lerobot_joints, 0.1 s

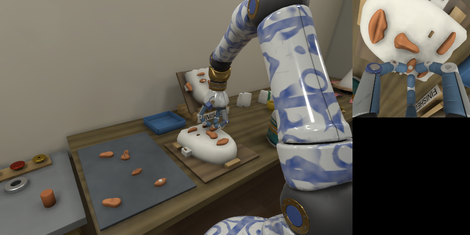R joints 25 28 -10 94 6 58 -29, 469 -261 72, 0 0 -100, 99 -13 0, 19, tips 0 -17 133, 15 9 133, -15 9 132. Torso joints 542. Base. Camera 43 309 431, 68 -60 -42, -66 -75 1
{"j1.pos": 25.2, "j2.pos": 28.5, "j3.pos": -9.9, "j4.pos": 93.9, "j5.pos": 5.7, "j6.pos": 58.0, "j7.pos": -29.3, "grip.pos": 13, "thumb_x.pos": 0.0, "thumb_y.pos": -17.1, "thumb_z.pos": 132.6, "index_x.pos": 15.2, "index_y.pos": 8.7, "index_z.pos": 132.6, "middle_x.pos": -15.2, "middle_y.pos": 8.6, "middle_z.pos": 132.3, "t1.pos": 541.6, "forward.pos": 0.0, "left.pos": 0.0, "turn_left.pos": 0.0}

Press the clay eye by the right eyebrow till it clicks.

{"j1.pos": 25.3, "j2.pos": 28.4, "j3.pos": -9.9, "j4.pos": 94.2, "j5.pos": 5.7, "j6.pos": 57.7, "j7.pos": -29.3, "grip.pos": 8, "thumb_x.pos": 0.0, "thumb_y.pos": -13.6, "thumb_z.pos": 132.7, "index_x.pos": 11.2, "index_y.pos": 6.2, "index_z.pos": 132.7, "middle_x.pos": -11.3, "middle_y.pos": 6.6, "middle_z.pos": 132.4, "t1.pos": 541.6, "forward.pos": 0.0, "left.pos": -0.1, "turn_left.pos": 0.0}
